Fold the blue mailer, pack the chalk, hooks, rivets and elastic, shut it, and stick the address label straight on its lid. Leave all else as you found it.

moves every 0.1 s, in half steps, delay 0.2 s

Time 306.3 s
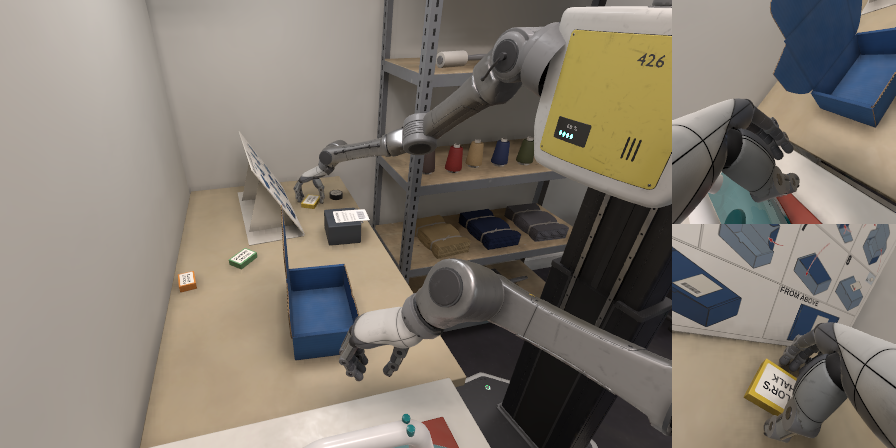C531 R475673580500600500404500528072t511507634i525595635m506595635r489595632e565589527 L517635353500600500596500472027t515471634i524428636m507427635r488427631e602574282

hold
Rt500501500i500498500m500498500r500499500
Rt501504500i500494500m500495500r500495500
Rm500495500
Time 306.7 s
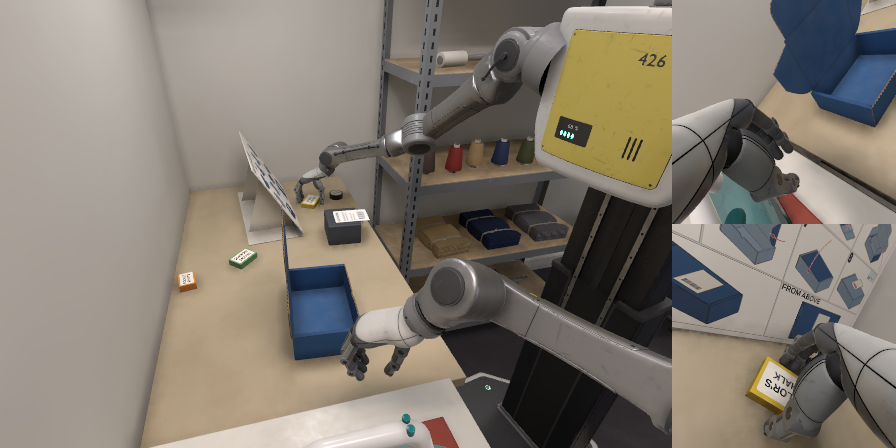C531 R475673580500600500404500528072t511507634i525595635m506595635r489595632e565589526 L517635353500600500596500472027t515471634i524428636m507427635r488427631e603574282

Rt501504500i500495500m500495500r500495500
Rt501504500i500495500m500495500r500495500
Rt501504500i500495500m500495500r500495500
Rt501504500i500495500m500495500r500495500
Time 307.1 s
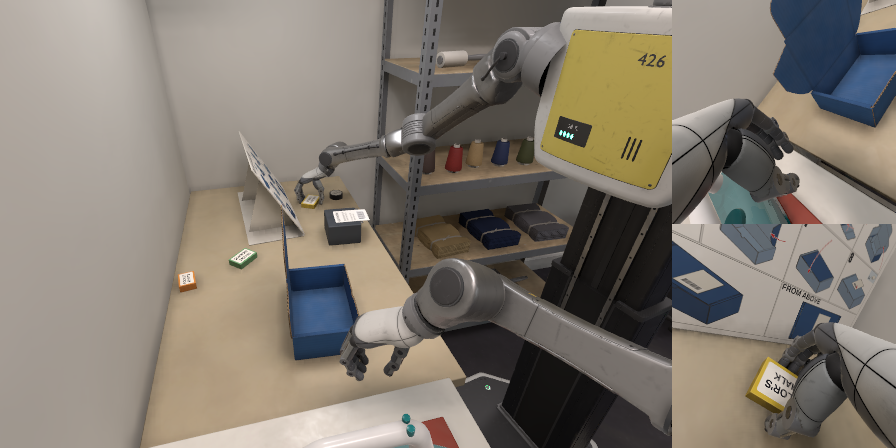C531 R475673580500600500404500528063t512511634i525588635m506590635r489590632e565589526 L517635353500600500596500472027t515471634i524428636m507427635r488427631e603574282

Rt501504500i500495500m500495500r500495500
Rt501504500i499500500m500495500r500495500
Rt500501500i499500500m500499500r500494500
Rt500508499i500496499m500499499r500499500
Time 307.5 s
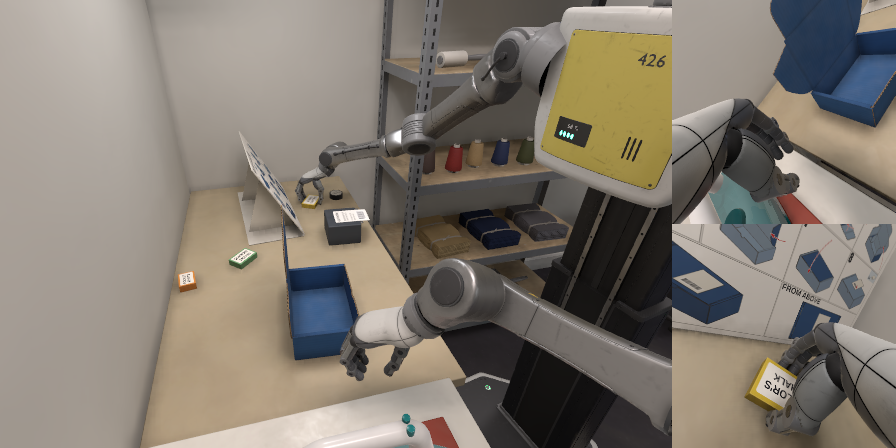C531 R475673580500600500404500528053t513514634i525583635m506584636r489584632e565589526 L517635353500600500596500472027t515471634i524428636m507427635r488427631e603574282

Rt501515498i500492499m500497499r500498499
Rt501519498i500491499m500496499r500497499
Rt501518498i499491499m500495499r500497499
Rt501519498i499490499m500494499
Rt501518498
Rt501518497
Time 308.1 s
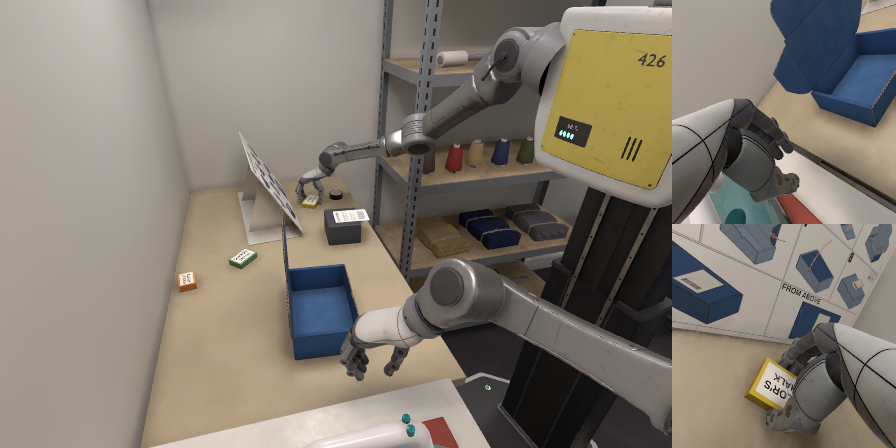C531 R475673580500600500404500528050t513516634i525582635m506582635r489583631e565589526 L517635353500600500596500472027t515471634i524428636m507427635r488427631e603574282

Rt501519497
R504488498t501519497
R504452498t501519497
R503410497t501519497
R505392491t501518497
R506398478t501519497
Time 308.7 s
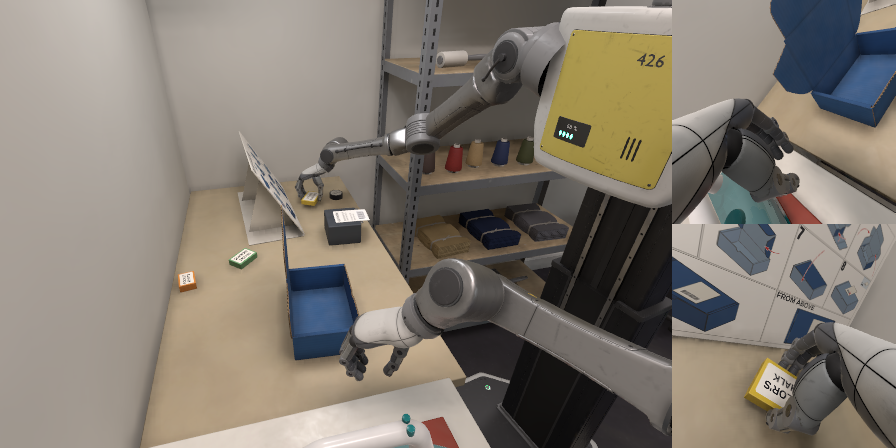C531 R475667580500600500404500528050t513516634i525582636m506582635r489583631e568590528 L517635354500600500596500472027t515471634i524428636m507427635r488427631e603574282

R508426445500498500500t501519497
R509456412t501518497r500498500
R511474396497496499500t501518497
R514484393497496499500t501518497
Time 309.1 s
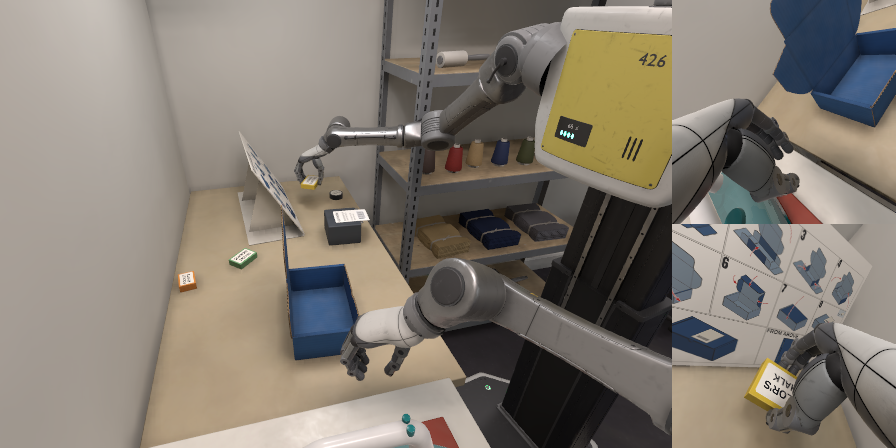C531 R476648572500600501404499528050t513516634i525582636m506582635r489583631e581589534 L517635353500600500596500472027t515471634i524428636m507427635r488427631e603574282

R514490393498496501500t501518497
R514492393498496501500t501518497
R514494393t501518497
R514496391499496498500t501518497
